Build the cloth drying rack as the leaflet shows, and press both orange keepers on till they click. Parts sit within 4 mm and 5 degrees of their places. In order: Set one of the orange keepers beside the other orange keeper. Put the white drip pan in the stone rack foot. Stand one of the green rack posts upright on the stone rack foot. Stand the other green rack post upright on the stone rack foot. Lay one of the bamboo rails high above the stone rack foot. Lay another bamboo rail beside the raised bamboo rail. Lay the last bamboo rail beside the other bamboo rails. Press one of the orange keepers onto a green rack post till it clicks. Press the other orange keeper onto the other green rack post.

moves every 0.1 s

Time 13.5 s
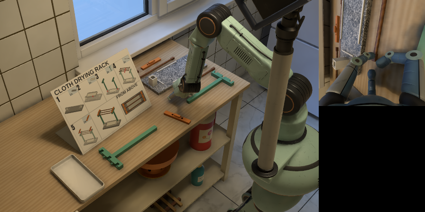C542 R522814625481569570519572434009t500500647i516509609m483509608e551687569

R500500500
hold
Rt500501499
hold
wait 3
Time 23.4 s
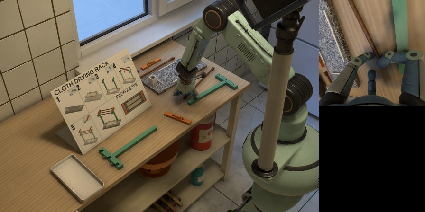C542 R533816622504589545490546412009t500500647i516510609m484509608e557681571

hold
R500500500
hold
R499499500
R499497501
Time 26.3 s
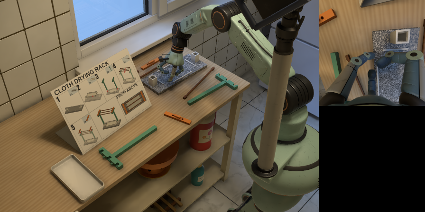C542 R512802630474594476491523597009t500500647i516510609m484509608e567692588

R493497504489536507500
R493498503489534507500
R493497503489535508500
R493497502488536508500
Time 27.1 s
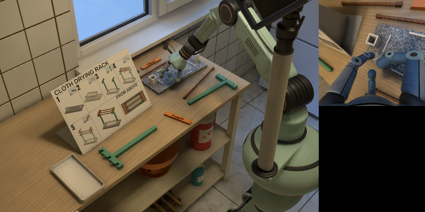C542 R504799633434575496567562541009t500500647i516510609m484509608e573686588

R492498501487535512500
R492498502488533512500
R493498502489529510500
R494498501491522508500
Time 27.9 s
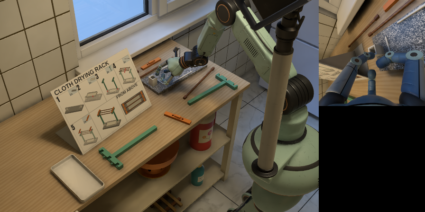C542 R499797635424561525558580482009t500500647i516510609m484509608e570683584

hold
R499500500
R497501501
R496501501499501500500
R496501501
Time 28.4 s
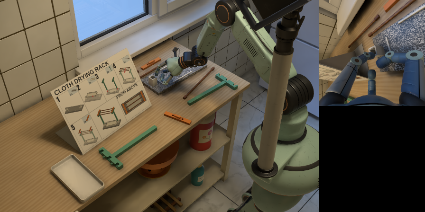C542 R498797635424561525558580481009t500500647i516510609m484509608e569684584

R496501501
R495501501500500501500
R495501501
R495501502
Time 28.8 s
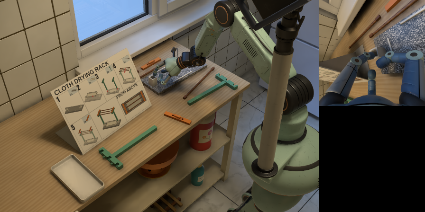C542 R496798635424560525557580481009t500500647i516510609m484509608e568685584

R495500502500501500500
R495500501
R495501500
R496502501500500501500
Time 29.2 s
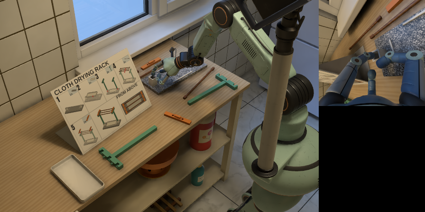C542 R493798636424560526557580480009t500500647i516510609m484509608e567686584

R498503501
R499504500
R499505500
R500506500
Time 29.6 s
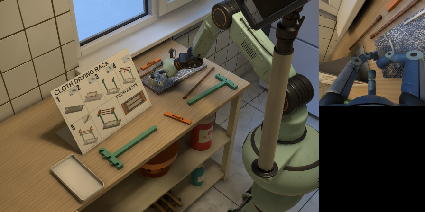C542 R493800636424559526556580480009t500500647i516510609m484509608e566688585

R500506500
R500505500
R500505500
R500506500
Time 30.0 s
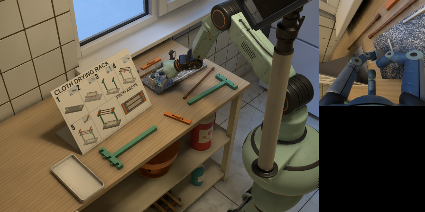C542 R493802636424559526556580480009t500500646i516510609m484509608e566690585

R500506500
R500505500
R500504500t500499501
hold
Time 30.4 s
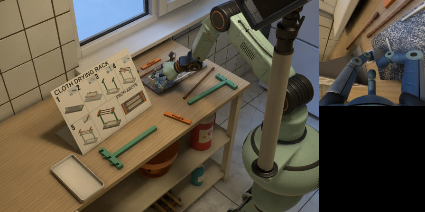C542 R493804636424559526556580480009t500501646i516510609m484509608e565691586

hold
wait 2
R501500500t500498501
R504500499500501500500
R508500499t500499500
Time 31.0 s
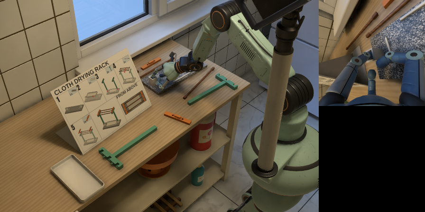C542 R494804636424559526556580479010t500499648i516510609m484509608e566691586

R511500498500501500500
R514500497500501499500t500503498
R517500496500502499500
R518500496t500508496
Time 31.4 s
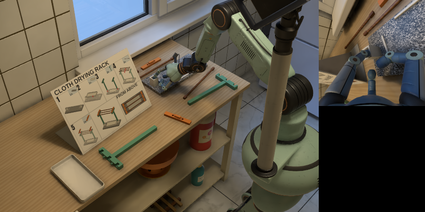C542 R498805634425560528556580479015t500490651i516510609m484509608e567689586

R517499498t500512495
R515499499500502500500t500514494
R512499501t500515493
R509499502t500513494
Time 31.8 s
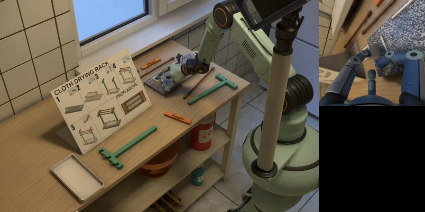C542 R502805633425560528556580479015t500491651i516510609m484509608e568688586

Rt500514493
R506500502t500515492
Rt500517491
Rt500517490
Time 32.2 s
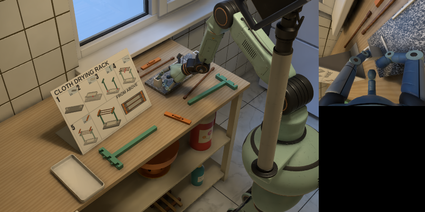C542 R502804633425560529556580479013t500493650i516510609m484509608e569688586

Rt500518489
R505501502t500519488
R504500502t500520487
R503497502
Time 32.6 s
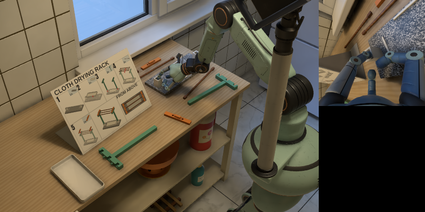C542 R501804634425560529556580478010t500498648i516510609m484509608e568688586

R503493502t500519487
R504486501t500517488
R505481501
R505482502t500510492
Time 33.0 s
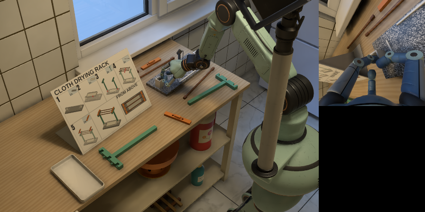C542 R502798634425560529556580478018t500514636i516510609m484509608e570684584

R502489501t500500501
R499495500t500490508
Rt500487509
Rt500488508
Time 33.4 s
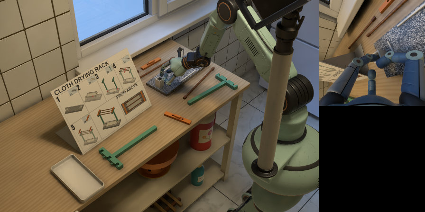C542 R502796634425560529556580478013t500506643i516510609m484509608e571681583

hold
R500499500
R500498500t500498501
R500496500
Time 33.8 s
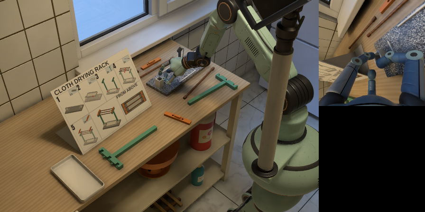C542 R502795634425560529556580478009t500500647i516510609m484509608e571681583

R500494500
R500494500
hold
R500499500
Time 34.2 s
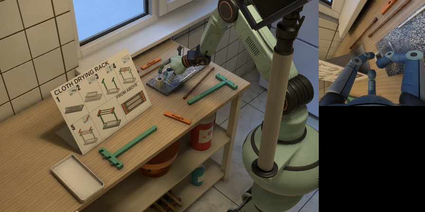C542 R502793634425560529556580478009t500500647i516510609m484509608e571679582

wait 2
Rt500499500m500500501
Rt500483505i506503512m494503512
Rt500447507i529517531m471517531
Rt500415495i561535529m442534531
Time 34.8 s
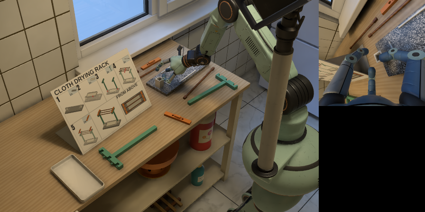C542 R502793634425560529556580478049t500469654i529517630m471517630e571679582

Rt500416480i569540511m434538513
Rt500440475i553530493m444532491
Rm470517485
Rt500487490i511507491m487508490
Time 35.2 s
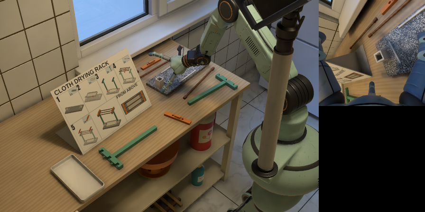C542 R502793634425560529556580478142t500395631i591553632m407554631e571679582

Ri505503495
hold
Rt500505504i494496504m506496504
R499499502t500512510i489493509m511493509
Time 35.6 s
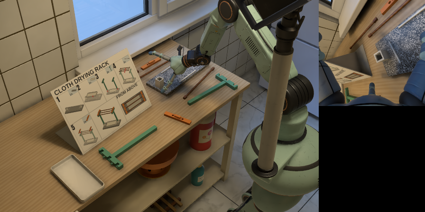C542 R502793634425560529556580478142t500394629i591552632m409553632e571679582

R498498506498499500500i489494508m511493508
R496494514494498500500t500506505i497498503m503498503
R493489524492498499500t500510505i489494506m512493506
R490486532490499497500t500505503i496498502m504498503
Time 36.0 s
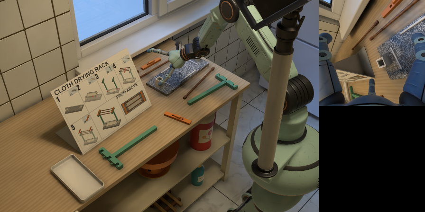C542 R500790641425563521557577472142t500406639i581547639m419547639e573680584

R488486536490500495500t500508504i487492507m513493507
R488489538492502494500t500517506i474485509m526485509
R488492540493505493500t500501501i498499502m503498502
R488498539496508492500t500495498i509505496m492505496
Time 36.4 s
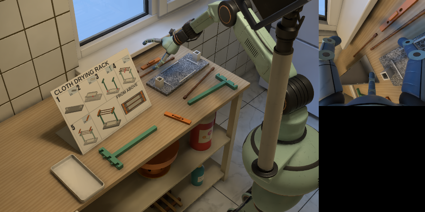C542 R495786656432571515562568462136t500418644i564537647m436537647e573687588

R487503540500510492500t500490497
R486509539503512493500
R487514537505513495500i503502498
R487518535507514497500
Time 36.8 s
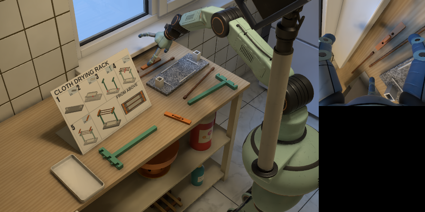C542 R489791676444578530562562452142t500408641i580546640m421546640e568701592

R487522534509515499500m499500500
R488521529509514501500
R490519524509512503500
R494513516507507502500
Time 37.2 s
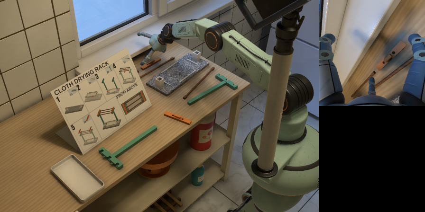C542 R485799688451572548551569449142t500408641i580546640m420546640e563718593

R497508507503503501500
R498504502501502501500
hold
R500500499
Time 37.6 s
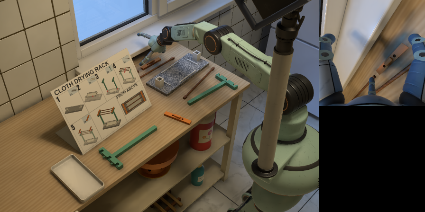C542 R484800690451571551550570449142t500408641i580546640m420546640e562722593

hold
hold
R499500498502499502500
R500500497505500504500
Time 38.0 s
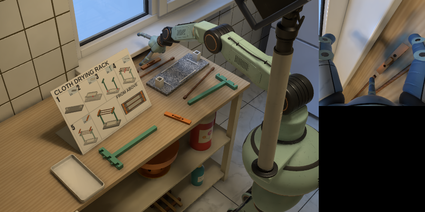C542 R484800689449569552548573451142t500408641i580546640m420546640e562721593

R501504496505500505500
R502508497504500504500
R503508498503501502500
R502505499
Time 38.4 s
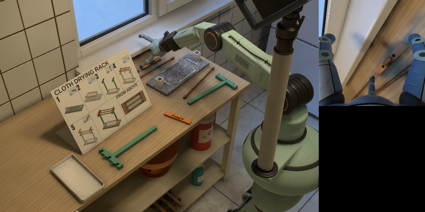C542 R485802688447563556544577455142t500408641i580546640m420546640e562718593

hold
hold
hold
R500501500
R499502500500500501500
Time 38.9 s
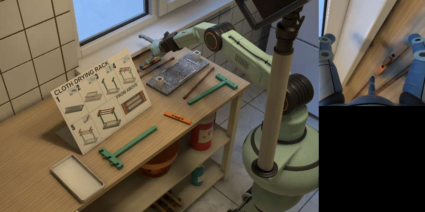C542 R485803688447563556544577455142t500408641i580546640m420546640e562718593

R499504500
R500506499501500501500
R500507500501499502500
R499508500
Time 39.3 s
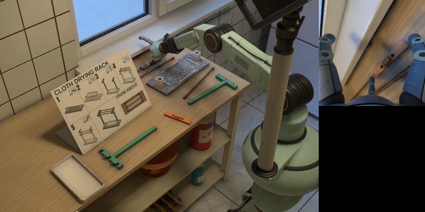C542 R485805688446562556543578455142t500408641i580546640m420546640e562720593

R500508500
R500507500
R500504500
R500503500
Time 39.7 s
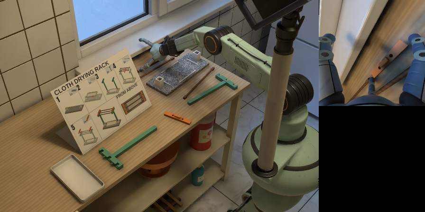C542 R485808688444561556543579456142t500408641i580546640m420546640e562723593

hold
hold
hold
Rt500512506i490495506m511495506
hold
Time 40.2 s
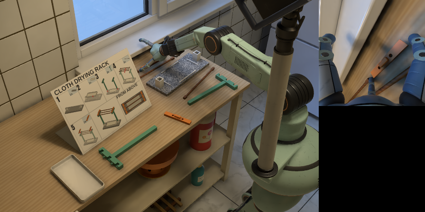C542 R485808688444561556543579456142t500410642i579545641m420545641e562723593

Rt500511505i490495506
Rt500506502i492496503m509496503
Rt500504501i503502499m497503499
Rt500504500
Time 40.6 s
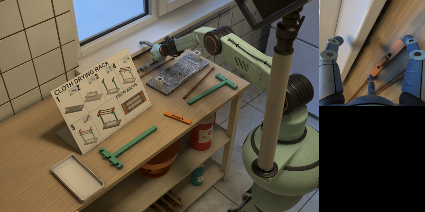C542 R485808688444561556543579456142t500422647i573541645m427540645e562723593

Ri495499502m505499502
Rt500497499i488494504m513495504
Rt500501502i481490506m520490506
Rt500507503i475487506m525487506
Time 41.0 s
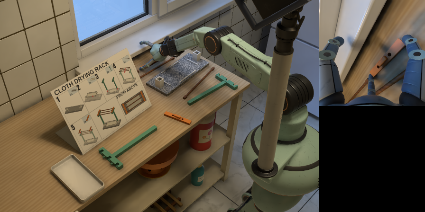C542 R485808688444561556543579456142t500422647i572539646m428538646e562723593

Rt500509503
Rt500507502m524491505
Ri476493505
hold
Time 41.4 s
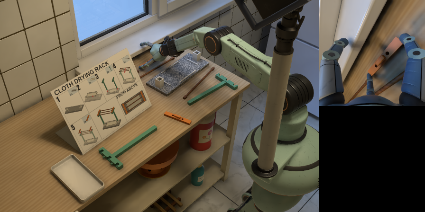C542 R485808688444561556543579456134t500431650i571533646m429532647e562723593

Rt500501500m524495505
hold
hold
hold
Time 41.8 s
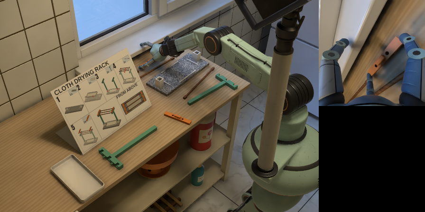C542 R485808688444561556543579456133t500432650i572533646m429532647e562723593

hold
hold
hold
hold
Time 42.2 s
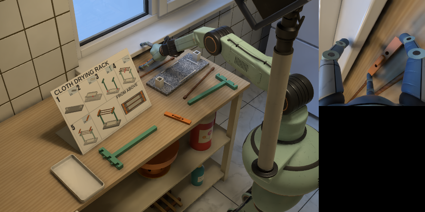C542 R485808688444561556543579456133t500432650i572533646m429532647e562723593

hold
hold
hold
hold
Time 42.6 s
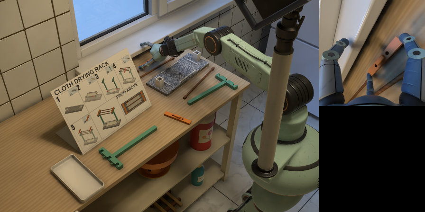C542 R485808688444561556543579456133t500432650i572533646m429532647e562723593

hold
hold
hold
hold
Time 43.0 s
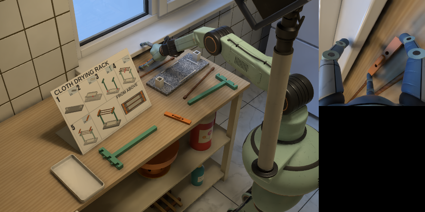C542 R485808688444561556543579456133t500432650i572533646m429532647e562723593

hold
hold
hold
hold
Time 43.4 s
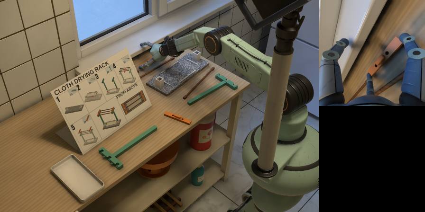C542 R485808688444561556543579456133t500432650i572533646m429532647e562723593

hold
hold
hold
hold
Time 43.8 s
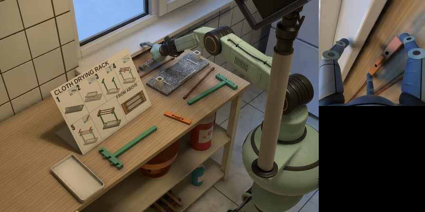C542 R485808688444561556543579456133t500432650i572533646m429532647e562723593

hold
hold
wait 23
R500499500
R500498500
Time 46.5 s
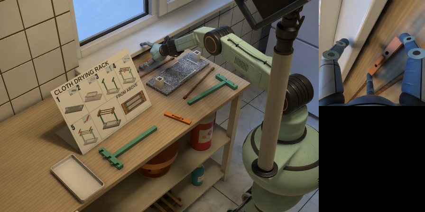C542 R485808688444561556543579456133t500432650i572533646m429532647e562723593

R500494500
R500490499
R502485496
R505481490500498499500
